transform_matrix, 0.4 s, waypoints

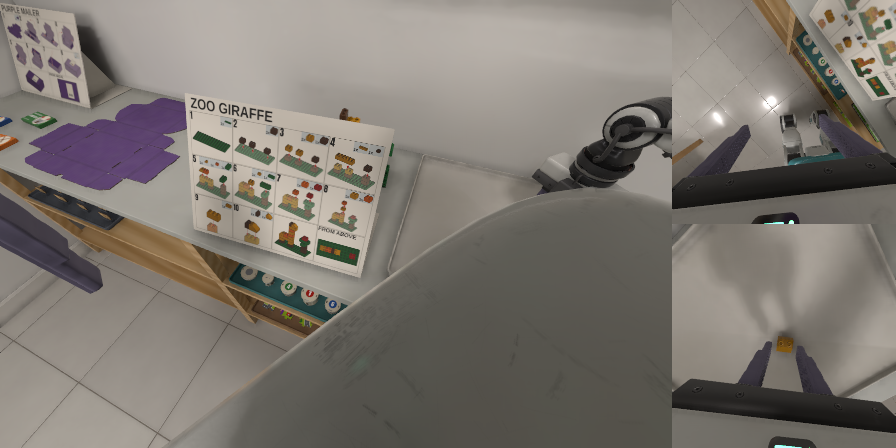R 134 -583 50, 0 0 -100, -97 24 0, 45. L 346 139 295, 0 0 -100, 0 -100 0, 128. Base. Head -37 52. Camera 130 -46 498, 49 -37 -78, -60 -80 0
right matrix: -0.240 -0.971 0.001 0.134 -0.971 0.240 -0.004 -0.583 0.004 -0.002 -1.000 0.050; gripper: 0.045
left matrix: 1.000 0.000 -0.001 0.346 0.000 -1.000 -0.001 0.139 -0.001 0.001 -1.000 0.295; gripper: 0.128
base: 0.000 0.000 0.000
head: -0.648 0.902

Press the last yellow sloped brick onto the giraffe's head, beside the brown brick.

right matrix: -0.239 -0.971 0.001 0.133 -0.971 0.239 -0.004 -0.582 0.004 -0.002 -1.000 0.026
left matrix: 1.000 0.000 -0.001 0.346 0.000 -1.000 -0.001 0.138 -0.001 0.001 -1.000 0.295
head: -0.647 0.901
